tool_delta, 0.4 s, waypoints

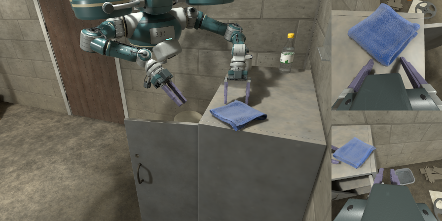R 32 428 824, 60 64 -48, -63 0 -78, 19. L 281 515 957, -12 87 -49, -97 0 24, 80. Camera 1435, -3 49 87, 100 7 0

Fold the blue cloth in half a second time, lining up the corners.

R500500500 L499500509500500500500
